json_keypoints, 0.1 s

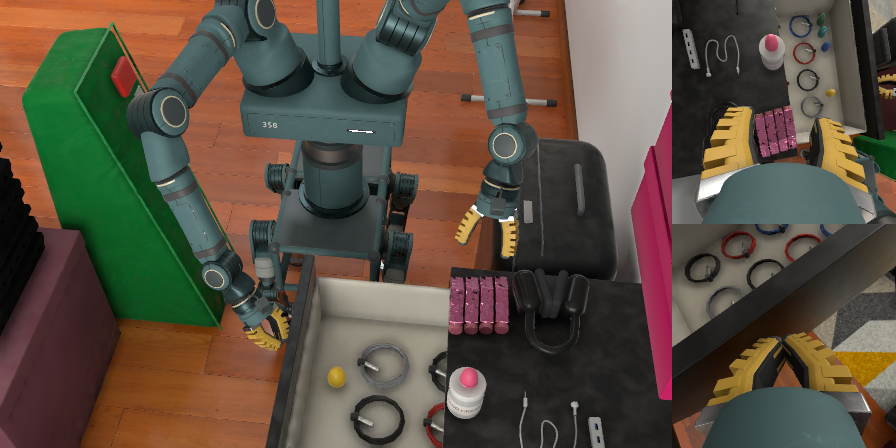R 638 -34 146, 36 61 -71, 86 -51 0, 0. L 583 367 454, 46 -13 -88, -29 -96 -1, 58. Camera 1527 245 1571, -65 -11 -75, -13 99 -3
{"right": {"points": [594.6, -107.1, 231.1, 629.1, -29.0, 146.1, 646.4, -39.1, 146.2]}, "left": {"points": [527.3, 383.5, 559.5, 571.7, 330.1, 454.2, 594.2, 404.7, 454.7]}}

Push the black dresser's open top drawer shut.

{"right": {"points": [594.6, -85.1, 231.7, 628.9, -6.5, 147.2, 646.2, -16.6, 147.2]}, "left": {"points": [527.2, 383.6, 559.4, 571.8, 330.8, 454.1, 594.0, 404.2, 454.6]}}
